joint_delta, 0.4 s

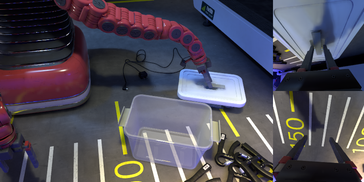R joints 20 20 -27 8 -24 -34 25, 631 6 158, 0 0 -100, 0 100 0, 80. L joints 50 19 18 4 30 -17 -22, 270 820 88, 19 46 -87, -92 38 0, 33. Torso joints 20. Camera 1093 297 831, -74 13 -66, 18 98 0

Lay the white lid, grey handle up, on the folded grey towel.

L441483562554551436581540
